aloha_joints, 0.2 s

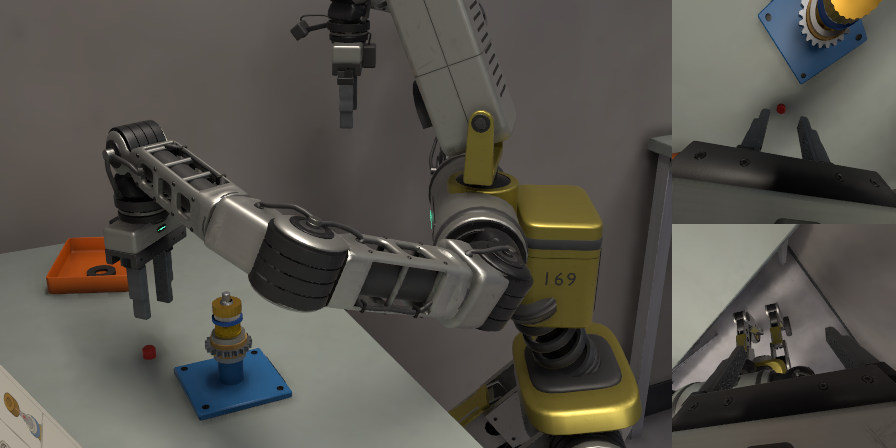R joints 1 136 47 109 -29 104 -132, 250 -220 230, 0 0 -100, 0 -100 0, 110. L joints 117 40 -98 84 110 -102 -155, 479 219 88, -1 0 -100, 33 95 0, 40. Torso joints 222. Base. Camera 159 1212 607, 7 -92 -38, -100 -8 -1
[2.044, 0.704, -1.714, 1.460, 1.917, -1.777, -2.709, 0.36, 0.016, 2.374, 0.814, 1.906, -0.503, 1.823, -2.298, 1.00, 0.222, 0.000, 0.000, 0.000]

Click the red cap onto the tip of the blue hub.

[1.982, 0.686, -1.730, 1.459, 1.871, -1.710, -2.636, 0.36, 0.017, 2.374, 0.813, 1.907, -0.502, 1.823, -2.298, 1.00, 0.222, 0.000, 0.000, 0.000]
